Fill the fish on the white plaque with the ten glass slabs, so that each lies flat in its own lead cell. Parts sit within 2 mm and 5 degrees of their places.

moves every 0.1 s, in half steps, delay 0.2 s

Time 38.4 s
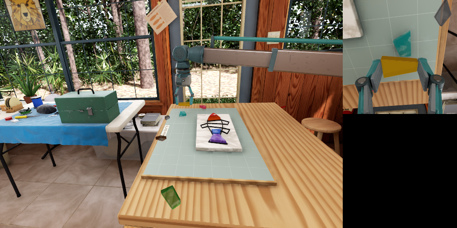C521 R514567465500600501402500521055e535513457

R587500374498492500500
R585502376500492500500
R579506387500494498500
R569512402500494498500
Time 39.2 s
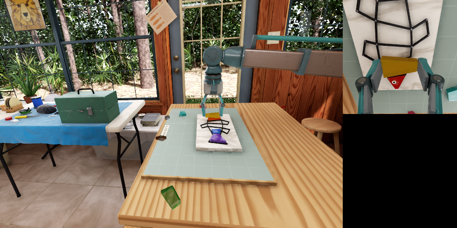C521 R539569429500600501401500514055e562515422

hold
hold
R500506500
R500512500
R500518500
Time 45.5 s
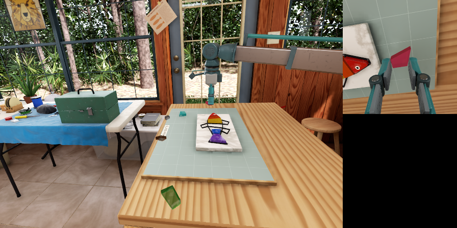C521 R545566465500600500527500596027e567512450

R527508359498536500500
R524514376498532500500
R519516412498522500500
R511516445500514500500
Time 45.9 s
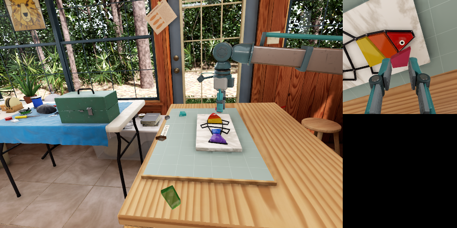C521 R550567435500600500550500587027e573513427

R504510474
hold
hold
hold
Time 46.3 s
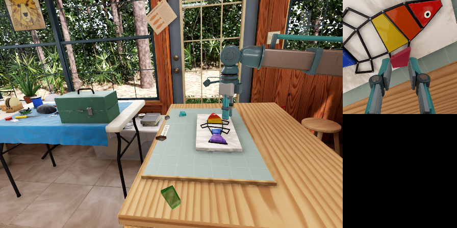C521 R552569423500600500559500581027e576515416

hold
R500506500
R500512500
R500518500500502500500
R500520500
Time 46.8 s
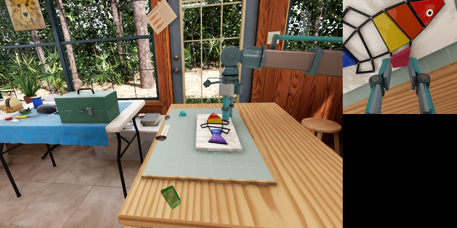C521 R552570423500600500559500581027e576515416

R500518500
R500516500
hold
hold
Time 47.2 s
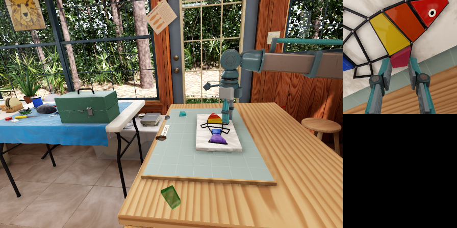C521 R552573423500600500560500580027e576518416

hold
hold
R500500500500500500510
R500500500500500500506
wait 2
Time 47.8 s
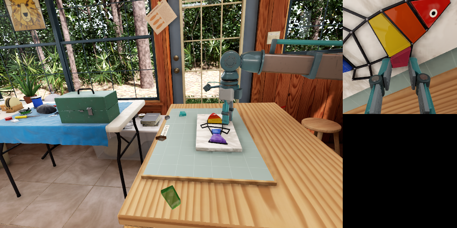C521 R552574423500600500560500580027e576519416

R500496500
R500488500
R498476502500498500500
R493468507500496500500
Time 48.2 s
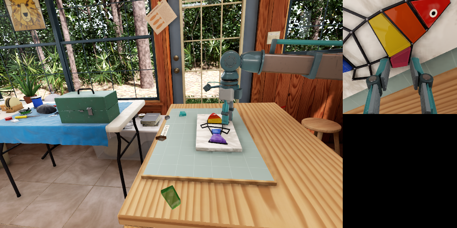C521 R552574423500600500560500580033e576519416

R478466521500486500529
R457474542498474500500
R432486566498458500500
R411494587500446500500
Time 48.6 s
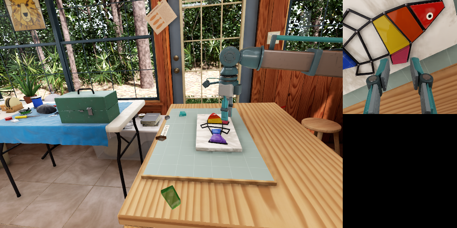C521 R551569424500600500557500582033e575515417

R396498601500438500500
R389500606500434500500
R389500607500432500500
R389502607500432500500
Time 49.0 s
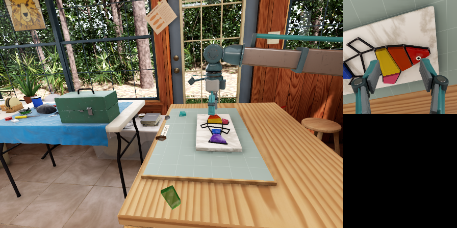C521 R538567437500600500532500595062e561513429

R394506602502434500500
R404514594502440502500
R423520573502452502500
R449520548500468502500
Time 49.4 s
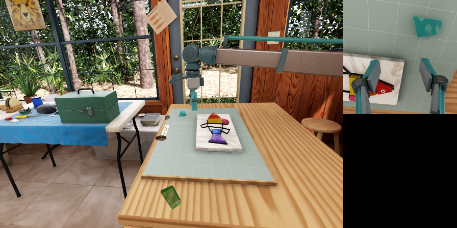C521 R519568455501600500494501600062e542513446

R473516526
R490510513500494500500
R497504504
hold
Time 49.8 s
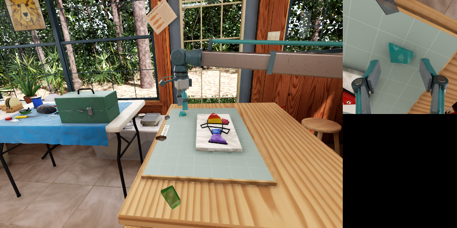C521 R509571465500600500472500596062e532516455

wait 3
R500506500
R500514500
R500524500500498500500
R500530500
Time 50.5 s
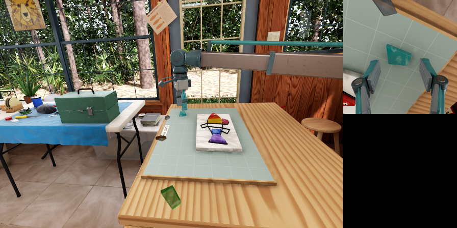C521 R509571466500600500471500596062e531516456

R500530500
R500526500
R500518500
R500510500500500500477
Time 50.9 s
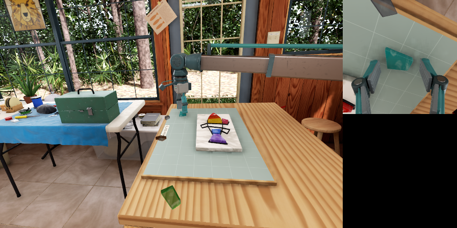C521 R509576466500600500470500595062e531520456

hold
hold
hold
hold
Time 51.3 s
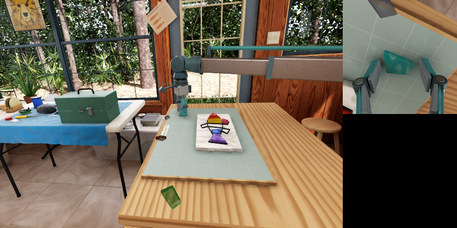C521 R509578466500600500470500595057e531522456

hold
R500498500500500500492
R500488500
R500474498
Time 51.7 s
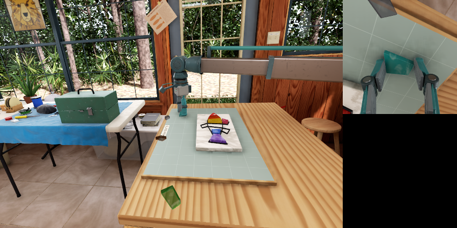C521 R509578466500600500470500595045e531522456

R503456494500504500500
R506446487500512500500
R518448466500532500500
R531458444500554500500
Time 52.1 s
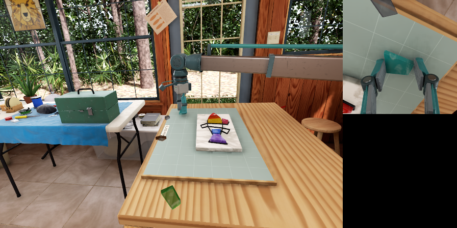C521 R509574465500600500471500596044e532519455

R545474420500578500500
R554488404500594500500
R560496392500604500500
R563500387500608500500
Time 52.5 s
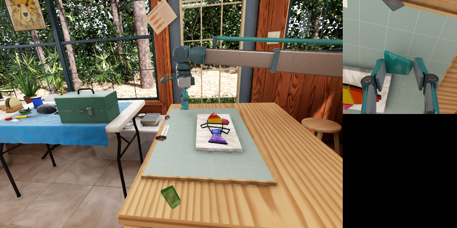C521 R513567457500600500497500600044e536513448

R563500387500610500500
R563500387498610500500
R563500387498610500500
R563502389498610500500
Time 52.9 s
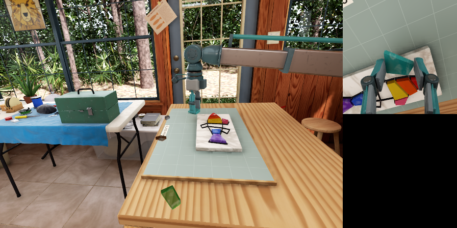C521 R523567439500600501555500583044e547513431

R557508398500600500500
R551512411500588500500
R537516437498564500500
R523514461498540500500
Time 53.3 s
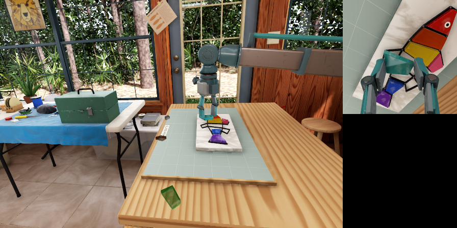C521 R534567420500600500594500535044e558513414

R509510481
hold
R500502498500502500500
hold
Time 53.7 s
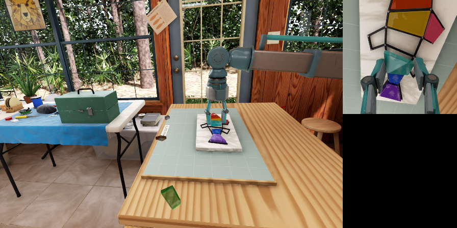C521 R538569412500600500600500507044e563515406

hold
R500506500
R500510500
R500516500
R500520500
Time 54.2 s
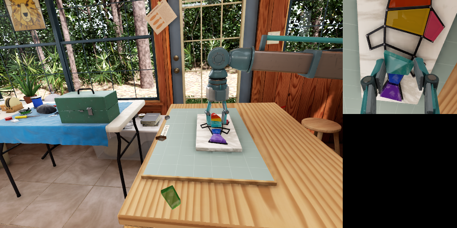C521 R538570411500600500600500506044e563516406

R500520500
R500516500
R500510500
hold
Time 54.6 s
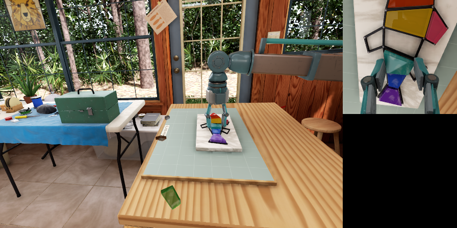C521 R538573411500600500600500506044e563518406

hold
hold
R500500500500500500510
R500500500500500500506
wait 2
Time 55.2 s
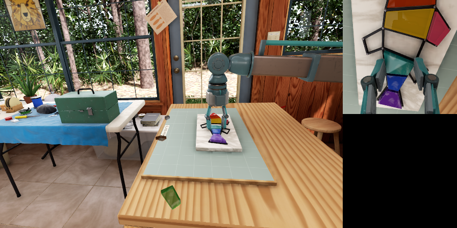C521 R538574411500600500600500506044e563519406

hold
hold
R500496500
R500488500
R498476498500498500500
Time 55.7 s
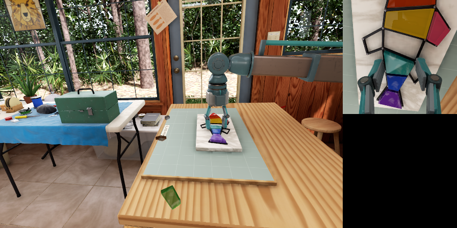C521 R538574411500600500600500506051e563519406

R495468491500494500500
R486468473500478500520
R470476448500458500500
R455486418500434500500
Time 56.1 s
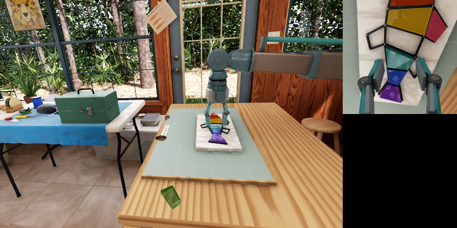C521 R538570411500600500600500508051e563517406

R441494393500414498500
R431498377500402500500
R426500370500396500500
R425500366500394500500
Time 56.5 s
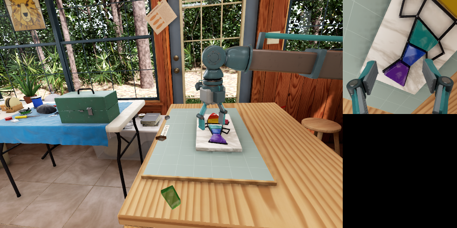C521 R530568397500600500589500545071e556514396

R425500366500392500500
R425500366500392500500
R427500366498392500500
R427500366498392500500
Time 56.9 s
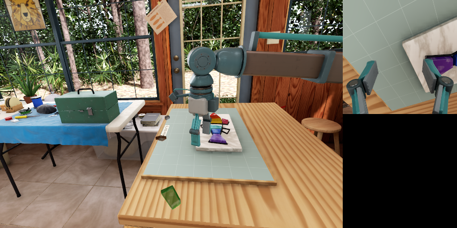C521 R517568374500600501546499589071e544514376

R427502366498394500500
R430506373500398500500
R436514386500408500500
R450520411500426502500
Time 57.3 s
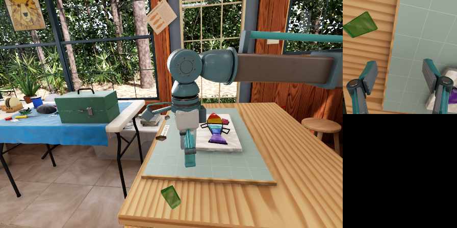C521 R505568352500600500485500599071e531513357

R465520440498450502500
R481516467498472500500
hold
hold
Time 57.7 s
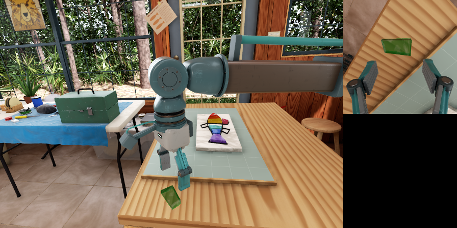C521 R496571338500600500447500585071e521516342

hold
hold
R500510500
R500522500
R500536500
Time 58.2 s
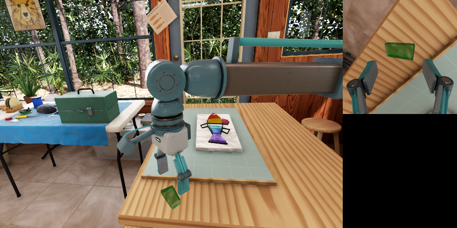C521 R496572337500600500445500583071e520517341

R500544502
R500542502
R500536500
R500524500
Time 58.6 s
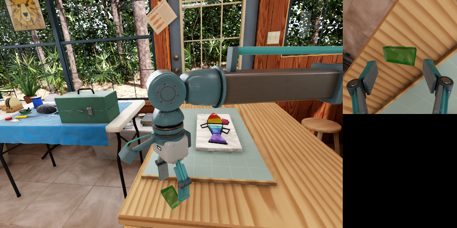C521 R496577337500600500445500583071e520521341

R500512500500500502477
R500506500
hold
hold
